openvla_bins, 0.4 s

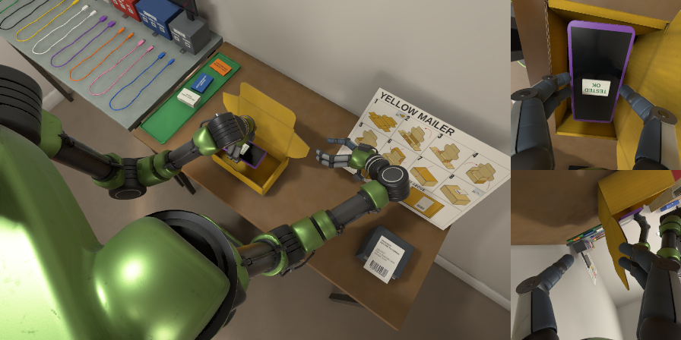R 223 -70 903, -81 -29 51, -58 57 -59, 65, tips 0 -42 145, 12 41 147, -12 41 146. L -42 -75 958, -2 36 93, 55 -77 31, 68, tips 0 43 145, 12 -43 146, -12 -42 146. Base. Camera 1757, -2 -38 -93

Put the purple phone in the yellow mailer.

128 128 128 128 128 128 133 128 128 128 128 128 128 128 128 128 134 151 172 127 131 130 108 128 128 128 128 128 128 128 128 128 128 128 128
